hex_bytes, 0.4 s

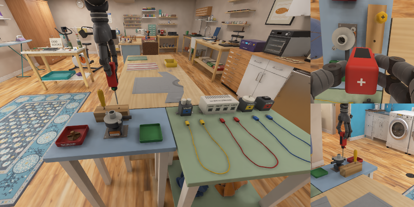R -202 181 548, 1 100 -1, -8 1 100, 35, tips 0 -30 176, 15 27 178, -15 27 178. Base. Camera 501, 0 56 83, 100 0 0

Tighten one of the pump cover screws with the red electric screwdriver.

7163AB6C67F48067EEDDB800800800800800800800800800800800800
